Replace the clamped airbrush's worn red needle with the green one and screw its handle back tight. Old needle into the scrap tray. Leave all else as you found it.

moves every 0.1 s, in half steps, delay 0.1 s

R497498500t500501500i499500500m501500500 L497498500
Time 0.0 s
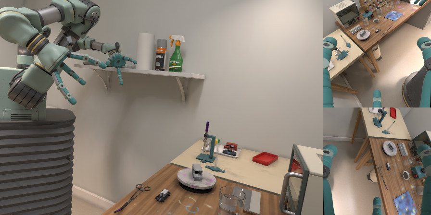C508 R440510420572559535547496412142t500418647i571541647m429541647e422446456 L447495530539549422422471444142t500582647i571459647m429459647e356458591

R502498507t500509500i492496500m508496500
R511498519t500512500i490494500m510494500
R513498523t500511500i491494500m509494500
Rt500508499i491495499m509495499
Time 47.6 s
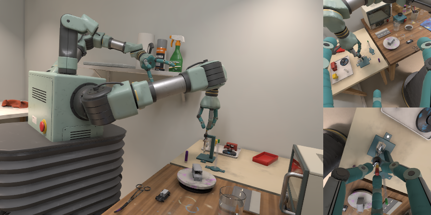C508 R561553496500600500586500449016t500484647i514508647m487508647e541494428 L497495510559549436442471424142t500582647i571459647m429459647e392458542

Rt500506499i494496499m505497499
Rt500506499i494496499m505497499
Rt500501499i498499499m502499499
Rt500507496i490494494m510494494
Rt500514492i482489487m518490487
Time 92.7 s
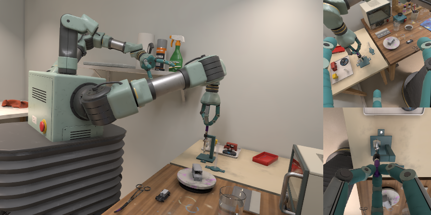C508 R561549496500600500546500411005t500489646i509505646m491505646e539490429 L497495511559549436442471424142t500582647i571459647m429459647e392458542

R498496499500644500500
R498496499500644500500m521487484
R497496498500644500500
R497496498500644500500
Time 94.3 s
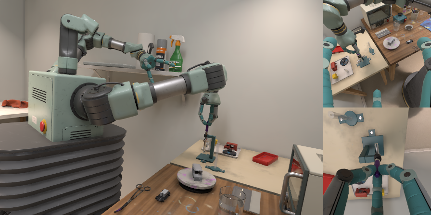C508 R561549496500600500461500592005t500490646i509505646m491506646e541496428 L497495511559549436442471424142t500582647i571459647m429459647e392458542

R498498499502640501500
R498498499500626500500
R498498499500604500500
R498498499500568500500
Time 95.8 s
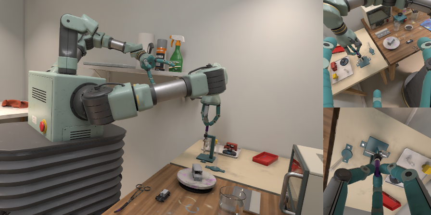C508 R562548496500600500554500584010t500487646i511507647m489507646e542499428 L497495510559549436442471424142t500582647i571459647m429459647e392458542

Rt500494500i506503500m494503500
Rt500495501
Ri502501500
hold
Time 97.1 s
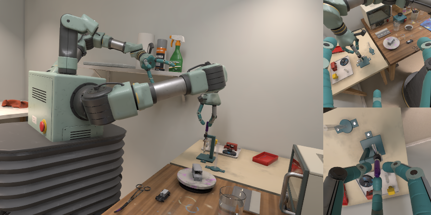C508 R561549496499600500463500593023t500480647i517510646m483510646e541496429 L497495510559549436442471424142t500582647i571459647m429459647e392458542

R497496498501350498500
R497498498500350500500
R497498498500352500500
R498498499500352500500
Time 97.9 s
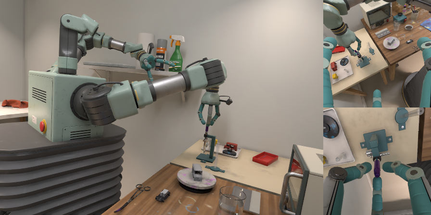C508 R561548496500600500411500455023t500480647i517510646m483510646e540493429 L498495511559549436442471424142t500582647i571459647m429459647e392458542

R495498496498352499500
R495496496500352500500
R497496495500352500500
R497498495500360500500
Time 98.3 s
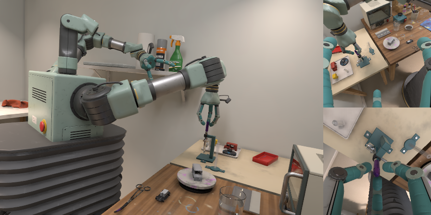C508 R561549496500600499474499404023t500480647i517510646m483510646e539491429 L497495511559549436442471424142t500582647i571459647m429459647e392458542

R498498493501378498500
R498498493501410498500
R498496496500446500500
hold
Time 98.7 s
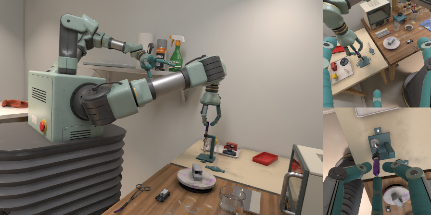C508 R561549495500600500542500409023t500480647i517510646m483510646e539490427 L497495510559549436442471424142t500582647i571459647m429459647e392458542

hold
hold
hold
Rt500504500i497498500m503498500
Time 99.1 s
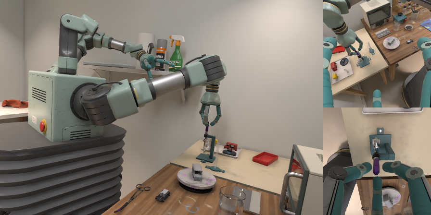C508 R561548495500600500552500415023t500480647i517510646m483510646e539490428 L497495511559549436442471424142t500582647i571459647m429459647e392458542

Rt500505500i496498500
Rt500505500
R497498498t500505500i496498500m503498500
Rt500501500i496498500m503498500
R497498498t500500499i496498500m503498500
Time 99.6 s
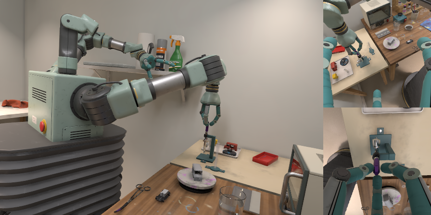C508 R561548495500600500552500415015t500485647i514508646m486508646e539490428 L497495511559549436442471424142t500582647i571459647m429459647e392458542

Rt500499499i496498500m504498500
Ri500500499m504498501
Ri501500499m504498500
R496498499500506500500m504497500
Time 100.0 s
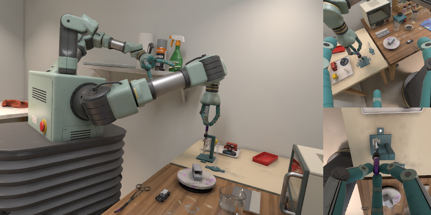C508 R561548495500600500552500415011t500484647i511506647m490506647e539490427 L498495511559549436442471424142t500582647i571459647m429459647e392458542

R496496499500528500500m505497500
R496496499500558500500i499500500m501499500
R494496501500592500500t500511495i486493492m513493491
R494498501501618498500t500519490i477487484m522487481
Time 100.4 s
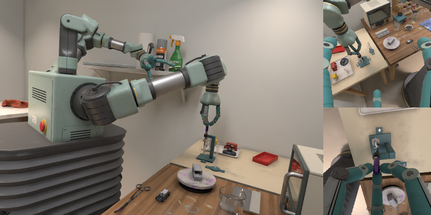C508 R561548495500600500541500409009t500484646i513507646m494504647e539490428 L497495510559549436442471424142t500582647i571459647m429459647e392458542

R495498503501632498500t500516491i480488486m519488484
R495496503501640498500t500517490i480487485m520486482
R498496503500642500500t500520488i477485483m522485480
R499496504500642500500t500522486i475484479m525483476
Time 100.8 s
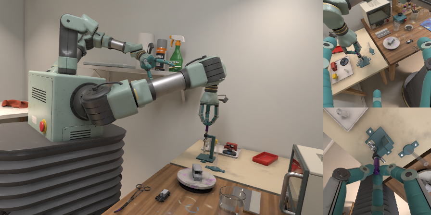C508 R560549495500600500474500404003t500487645i509506645m497503645e539491428 L497495511559549436442471424142t500582647i571459647m429459647e392458542

R500496503500642500500t500524484i472482476m527482473
R500496503500642500500
R502496501500642500500
R502496501500642500500
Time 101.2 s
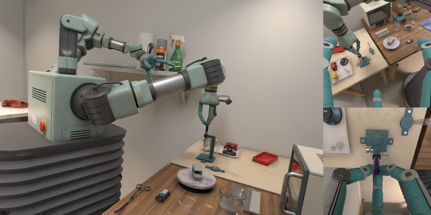C508 R560549496500600499413500451002t500487645i508506644m497503645e540493429 L497495511559549436442471424142t500582647i571459647m429459647e392458542

R503496500500642500500
R503496500500640500500
R502496497500626500500
R499496494500608500500
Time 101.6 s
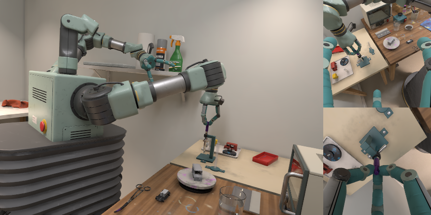C508 R561549497500600500404500527002t500487645i508506644m497503645e540494430 L497495511559549436442471424142t500582647i571459647m429459647e392458542

R498496493500590500500
R496496492500578500500
R493496492500568500500
R492496491500562500500i473481476
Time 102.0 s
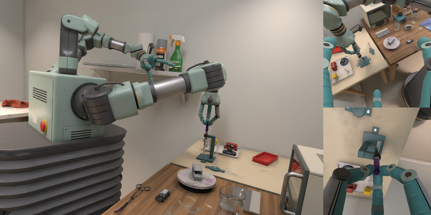C508 R562549497500600500433500574002t500487645i508506644m497503645e541495429 L498495511559549436442471424142t500582647i571459647m429459647e392458542

R491496493500556500500
R491496493499554502500
R489496494499550502500
R489496494499546502500m526481474
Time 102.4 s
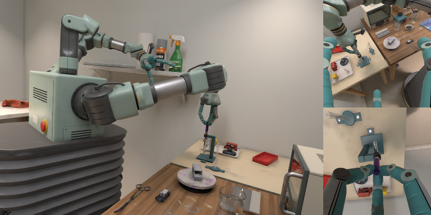C508 R562549497500600500460500592003t500488645i508506644m497504645e541496429 L498495511559549436442471424142t500582647i571459647m429459647e392458542

R489496494499542502500
R489496494499540502500
R488496496499536502500
R488496496499534502500
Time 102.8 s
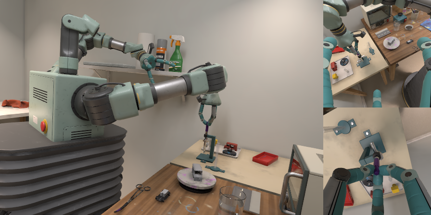C508 R562549497500600500484500599003t500488645i509506644m497504645e541497429 L498495511559549436442471424142t500582647i571459647m429459647e392458542

R488496496499532502500
R488496496499530502500
R487496497499522502500m525479474
hold
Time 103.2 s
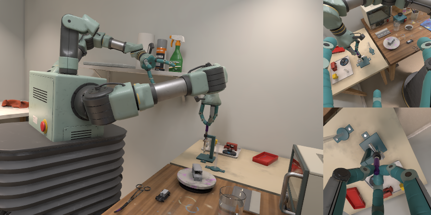C508 R562549497500600500503500600003t500488645i509506645m497504645e541497429 L498495510559549436442471424142t500582647i571459647m429459647e392458542

hold
R485496496
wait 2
R487496495t500513493i485490490m513489489
R489496491t500499500i499500500m501500500
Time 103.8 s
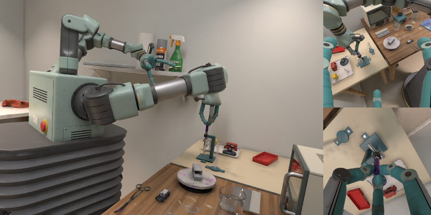C508 R563549497500600500508500600003t500488645i509505645m498504645e541497429 L498495511559549436442471424142t500582647i571459647m429459647e392458542

Rt500498500i501500500m499501500
Rt500497500i502500500m498500500
R492498494500500500500t500496500i503500500m498499499
R495496496t500492501i508503500m490503499
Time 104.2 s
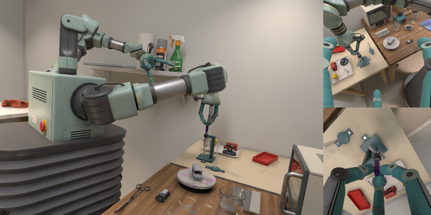C508 R562548496500600500508500600010t500485645i511507645m493509647e541497429 L497495510559549436442471424142t500582647i571459647m429459647e392458542

R497480498t500483501i517509500m478508498
R497460498t500478502i520511501m469512498
R492436497501498498500t500485501m478510500
R486420492502496497500m490505501
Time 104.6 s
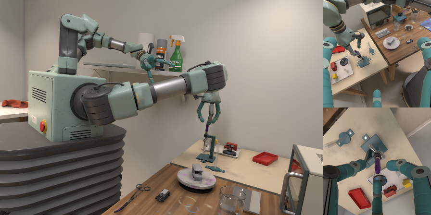C508 R562545496500600500508500600049t500466647i527515646m471516645e541496428 L498495510559549436442471424142t500582647i571459647m429459647e392458542

R467416471509488489500
R444422451516478480500m502499501
R425436431522470469500
R413450419526466464500
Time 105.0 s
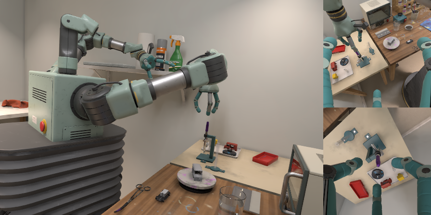C508 R556533492507600506501494600060t500463647i532519646m466519646e540489422 L497495511559549436442471424142t500582647i571459647m429459647e392458542

R407460417524466463500
R412466421521466463500
R424472435517472468500
R440478450513478474500
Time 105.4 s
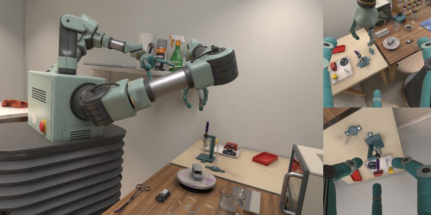C508 R543526479525594522479483596059t500463647i532519646m467519646e541488402 L497495510559549436442471424142t500582647i571459647m429459647e392458542

R462486468
hold
hold
R496498499500498500500
